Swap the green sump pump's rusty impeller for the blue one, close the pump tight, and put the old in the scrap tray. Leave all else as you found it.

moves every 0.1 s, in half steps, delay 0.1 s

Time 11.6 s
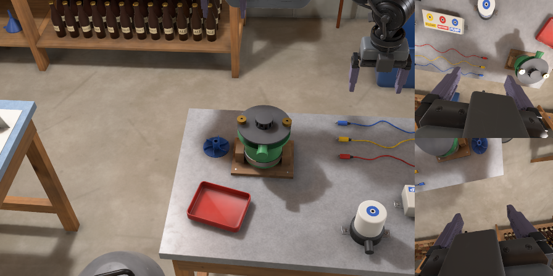C548 R497707551500600500401500513094e427640577 L583707469500600500401500513094e605642541

hold
B501497501
B504489505
B507477509
B511466513
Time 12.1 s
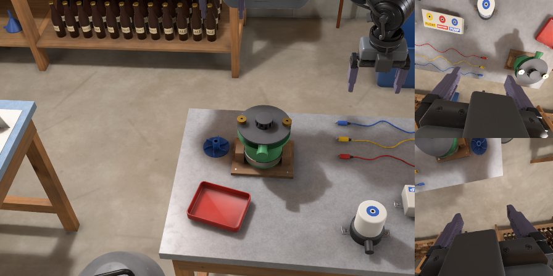C548 R494707549500600500401500511094e423640574 L581707468500600500401500511094e601642541

B514457517
B517450521
B518445523
B520441524
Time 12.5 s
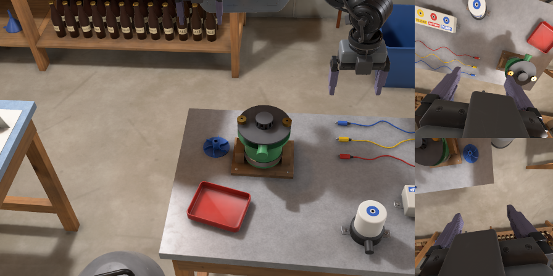C548 R476707542500600500400500505094e403640563 L567707467500600500400500505094e583642541

B520440524
B520441524
B519444523
B517448521
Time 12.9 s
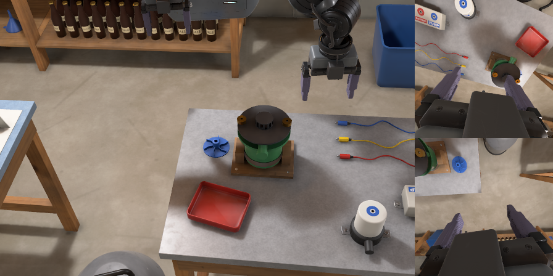C548 R454707532500600500400500498094e381640547 L551707464500600500400500498094e562642538

B515455518
B512464515
B509475511
B505485506
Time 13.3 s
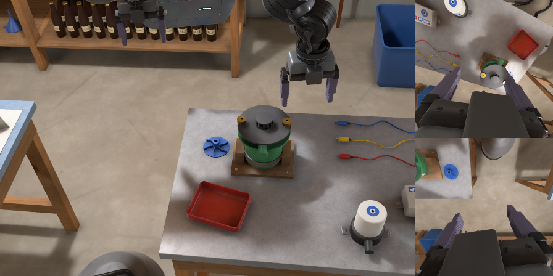C548 R441707525500600500400500493094e367640537 L541707461500600500400500493094e548642536

hold
hold
hold
hold
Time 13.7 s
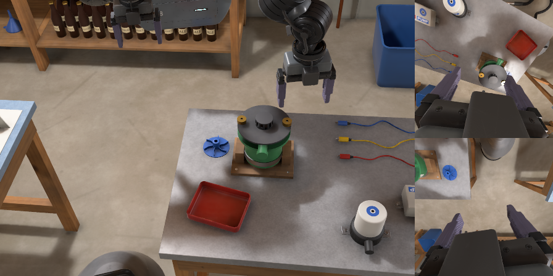C548 R441707525500600500400500493094e366640536 L541707461500600500400500493094e547642536

hold
L492506508500520500460e507488516
L487514519500544500460e516480527
L483518525500570500460e518480529
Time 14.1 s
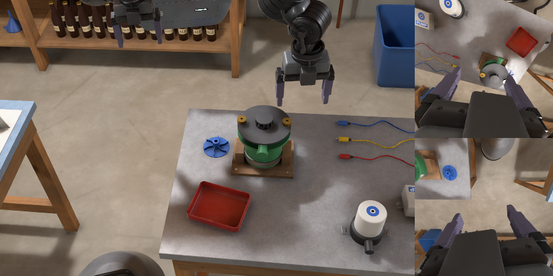C548 R440707525500600500400500493094e366640536 L539708463500600500400500509090e549640539

L481518525500592500462e517484525
L481518525500600500500
L481518523500602500500
L483518523500604500500e519498513
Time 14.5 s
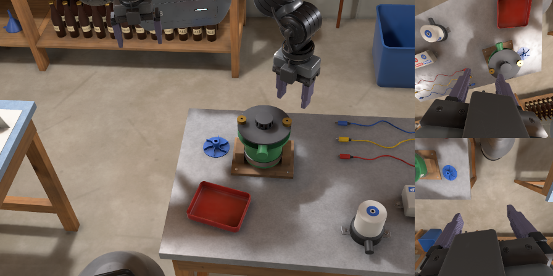C548 R440707525500600500400500493094e366640536 L535712469500600500433500574052e552636544

L483518525500604500500e527506509
L483518525500604500500e523504509
L481516525500604500500e521504509
L481516525500602500500e516504507
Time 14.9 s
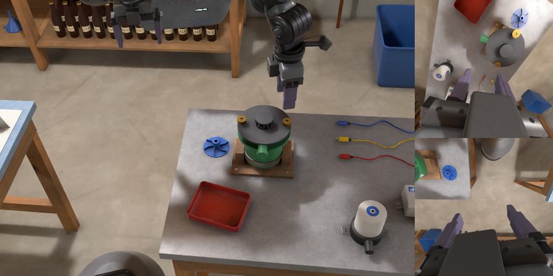C548 R440707525500600500400500493094e366640536 L531716474500600500508500600052e557637546

L483518523500602500500e516504505
L481518523502604500500e518506503
L483520523502604500500e516506503
L483520525500604500500e516506505
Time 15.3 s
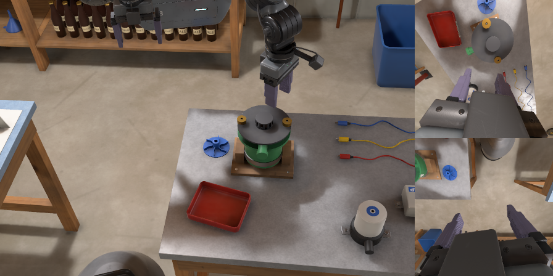C548 R440707525500600500400500493094e366640536 L527721480500600500577500564052e561638547

L483518525500604500500e514506507
L481520523500604502500e514508503
L483520521500604502500e512508501
L485522523500602500500e514510497
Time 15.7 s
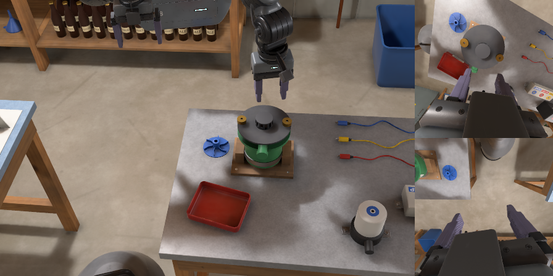C548 R440707525500600500400500493094e366640536 L524725485500600500599500489052e564640548

L485522521500598500500e512512495
L487524519500578500500
L489524515500554500500
L494516508500528500500
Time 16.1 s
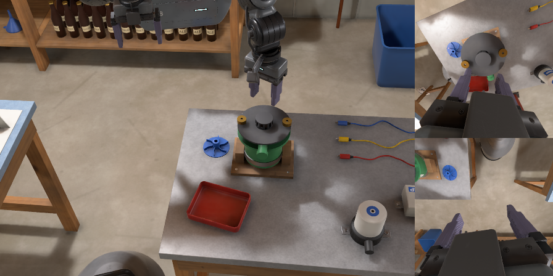C548 R440707525500600500400500493094e366640536 L521730489500600500576500435052e566642547

hold
L500500500
hold
L502500500500504500488
L514510499500524500500e516516495
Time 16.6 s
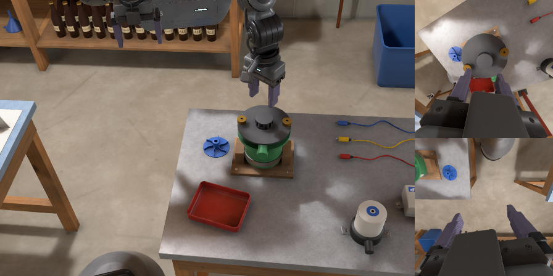C548 R440707525500600500400500493094e366640536 L520731490500600500573500431052e566642547

L530522496500550500500e524522497
L538530498502580500500
L542532498500602500500
L542532498500610500500e524516505
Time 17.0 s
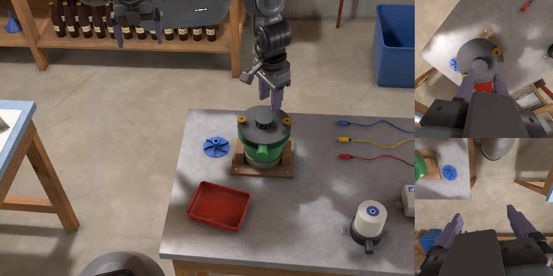C548 R440707525500600500400500493094e366640536 L527736489500600500533500406040e571645548

L542532498500606500500e524520503
L536538498500586500500e524526497
L526546499500562500500e528540490
L514546499500534500500e525544485
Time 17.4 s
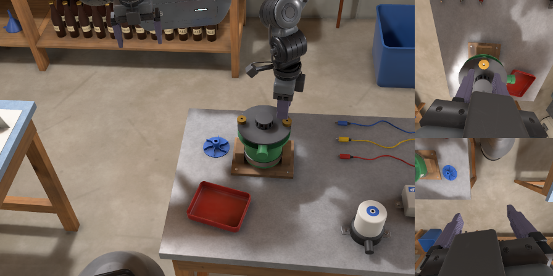C548 R440707525500600500400500493094e366640536 L536744488500600500463500407040e576652547

L506542500e515534485
L500534500e507524488
L498526500500500500460e508520492
L500514500e506514496
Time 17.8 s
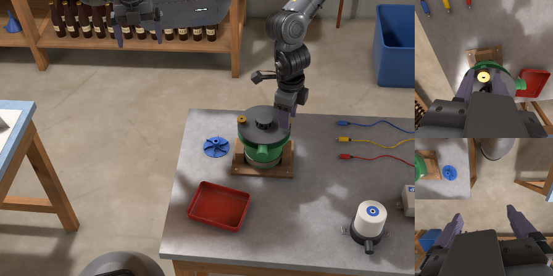C548 R440707525500600500400500493094e366640536 L537753488500600500454500411040e579658544

hold
hold
hold
hold
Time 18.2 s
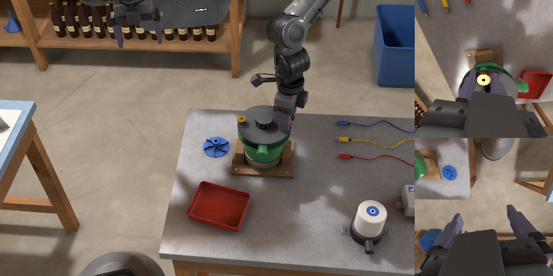C548 R440707525500600500400500493094e366640536 L537754488500600500454500411025e579659544

hold
hold
L500500500500452500500
L498500500500404500500
L498500500500388500500
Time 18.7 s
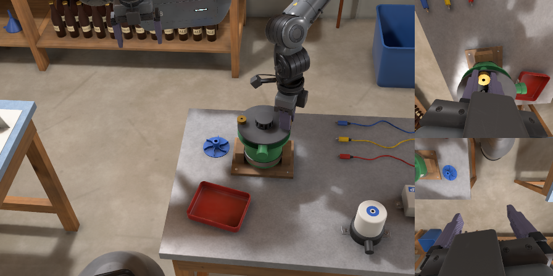C548 R440707525500600500400500493094e366640536 L537754488500600500478500402024e580661543

L498500500500388500500e506512498
L500500500500388500500
L500500500500386500500
L500500500500386500500e506512498
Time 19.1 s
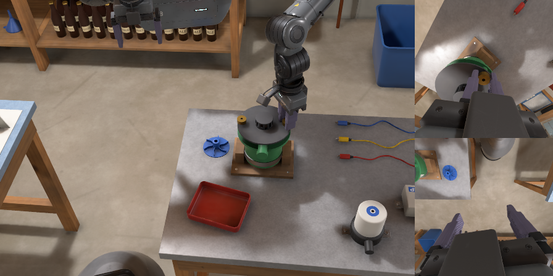C548 R440707525500600500400500493094e366640536 L537754488500600500560500420024e582664543

L500500500500388500500
L500500500500388500500e504510498
L500500500500388500500e496494500
L500500500500388500500
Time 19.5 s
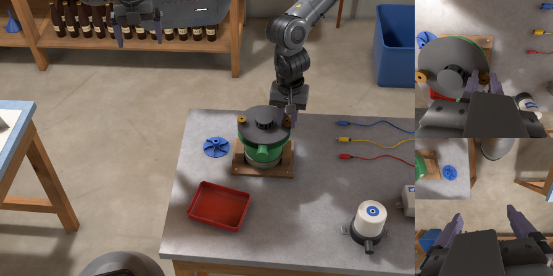C548 R440707525500600500400500493094e366640536 L537754488500600500600500494024e582665543

L500500500500388500500e502506500
L500500500500388500500e498496500
L500500500500388500500e496492500
L498500500500386500500
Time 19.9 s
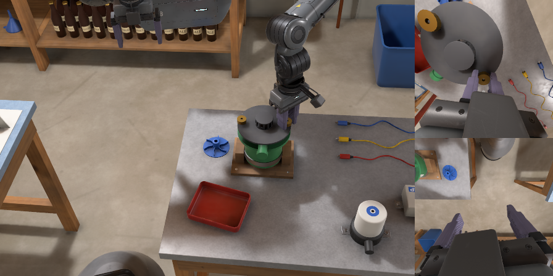C548 R440707525500600500400500493094e366640536 L537754488500600500569500572024e582665543

L498500500500386500500e502506498
L498500500500388500500e496492500
L498500500500388500500
L498500500500388500500e504508500
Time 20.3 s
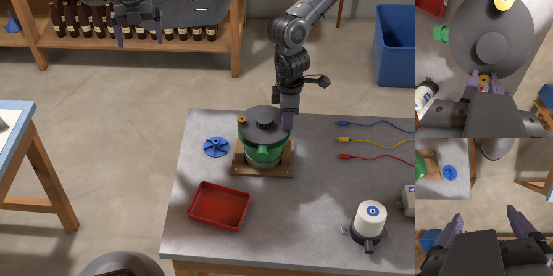C548 R440707525500600500400500493094e366640536 L537754488500600500489500599024e583666543

L498500500500388500500e500498500
L498500500500388500500e498492502
L498500500500386500500
L498500500500386500500e504510500
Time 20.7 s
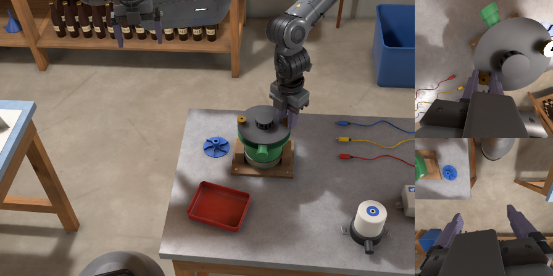C548 R440707525500600500400500493094e366640536 L537754488500600500417500556024e583666542

L498500500500394500510e502502500
L498500500500436500500
L498500500500478500500
hold
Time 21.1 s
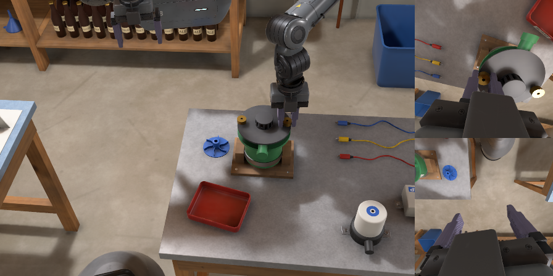C548 R440707525500600500400500493094e366640536 L537754488500600500400500498027e583666542

hold
hold
hold
hold
L502500500500550500500e496488504
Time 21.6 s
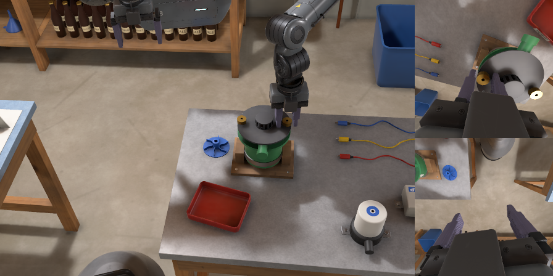C548 R440707525500600500400500493094e366640536 L537754488500600500400500498034e583666542

L502500500500598500500
L500500500500612500500
L498500498500612500500e494484502
L500500500500612500500
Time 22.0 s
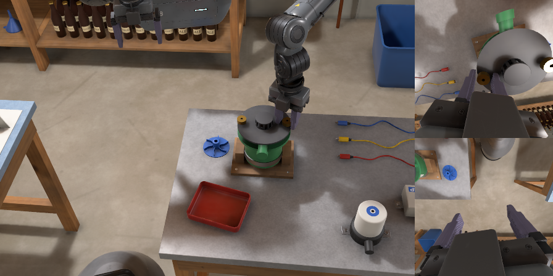C548 R440707525500600500400500493094e366640536 L537754488500600500429500570034e581663543

L502498500500612500500e492482504
L500500500500612500500
L500500500500612500500
L500500500500612500500
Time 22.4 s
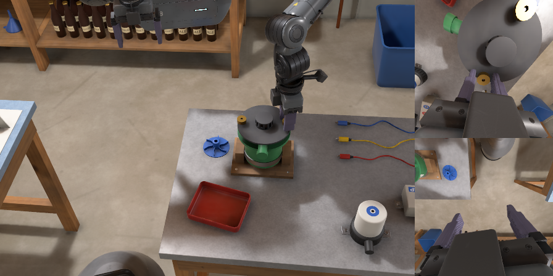C548 R440707525500600500400500493094e366640536 L537754488500600500507500600034e580660543

L500500500500614500500e500498500
L500500500500612500500
L500500500500612500500e502504500
L500500500500612502500
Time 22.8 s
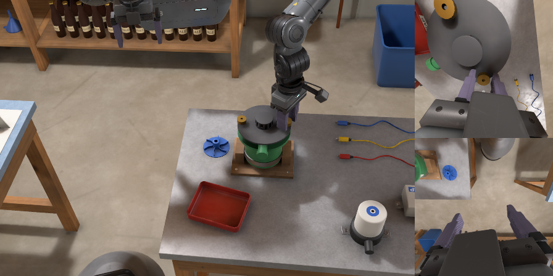C548 R440707525500600500400500493094e366640536 L537754488500600500587500550034e580660543

L500500500500612502500
L500498500500612500500e502502500
L500500500500612500500
L500500498500614500500
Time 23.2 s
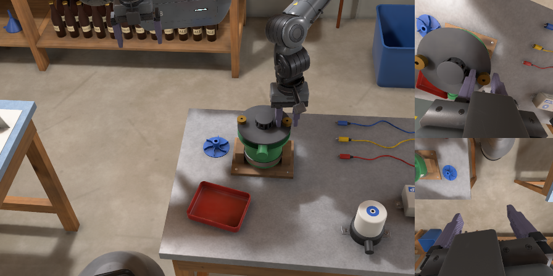C548 R440707525500600500400500493094e366640536 L537754488500600501597500477034e580660544

L500500500500614500500e502504500
L500500500500612500500
L500500500500612500500
L500500500500612500500e502500500
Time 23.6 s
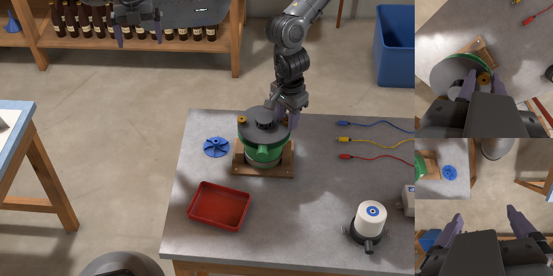C548 R440707525500600500400500493094e366640536 L537754488500600500545500411034e579659544

L500500500500612502500
L500500500500612502500
L500500500500604500466
L500500500500564500500
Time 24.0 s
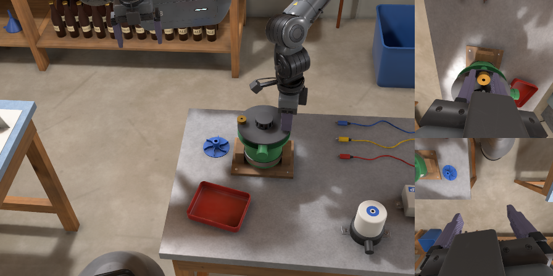C548 R440707525500600500400500493094e366640536 L537754488500600500463500407034e579658544

L500500500500522500500
hold
hold
L500500500500500500500
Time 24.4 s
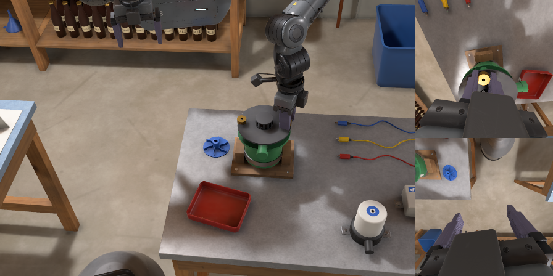C548 R440707525500600500400500493094e366640536 L537754488500600500454500411024e579658544

L500500500500492500500
L500500500500452500500
L500500500500410500500
L500500500500392500500e506512498
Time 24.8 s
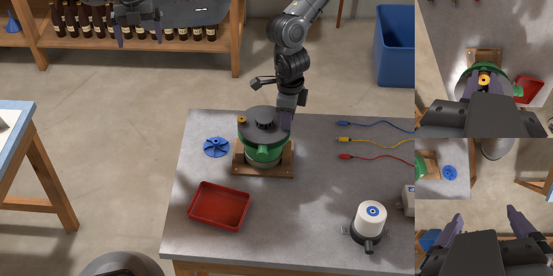C548 R440707525500600500400500493094e366640536 L537754488500600500489500401024e580660544

L500500500500388500500
L500500500500386500500
L500500500500386500500
L500500500500388500500e504512498
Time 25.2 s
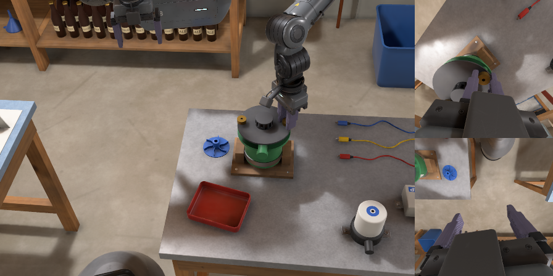C548 R440707525500600500400500493094e366640536 L537754488500600500569500427024e582664543

L500500500500388500500
L500500500500388500500
L500500500500388500500e502506498
L500500500500388500500e496490500
